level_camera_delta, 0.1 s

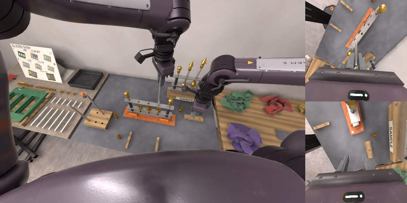R 222 498 265, 0 100 0, 38 0 92, 45. L 37 340 332, 0 100 0, -32 0 95, 11. Base. Camera 1579, 0 83 55, 100 0 0

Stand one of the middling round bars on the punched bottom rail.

R500500500500500500500 L499519499500500500489 B500500500
